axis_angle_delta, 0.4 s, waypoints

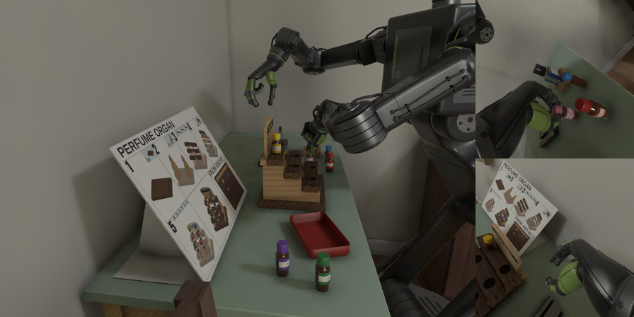R 465 -178 1032, -3 20 -98, 99 17 0, 32, tips 15 23 124, 24 70 126, 6 70 126, -10 40 66, -21 39 60. L 292 -223 845, 30 -29 -91, 30 93 -19, 14, tips 15 -34 124, 24 -63 126, 6 -63 125, -10 -40 64, -21 -39 57. Base. Camera 594 846 1185, -4 -95 -31, -100 5 -4

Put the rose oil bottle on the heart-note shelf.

right position: 0.0 0.0 0.0; gripper: 3.2; index: 0.0 0.0 0.0; middle: 0.0 0.0 0.0; ring: 0.0 0.0 -0.1; little: 0.0 0.0 0.0
left position: 0.0 0.0 3.6; rotation: -0.94 -0.34 0.07 0.1; gripper: 0.1; thumb: 0.0 -0.7 -0.2; index: -0.1 0.6 -0.2; middle: 0.0 0.3 -0.1; ring: 0.0 0.0 -0.4; little: 0.1 -0.1 -0.3
base: 0.0 0.0 0.0
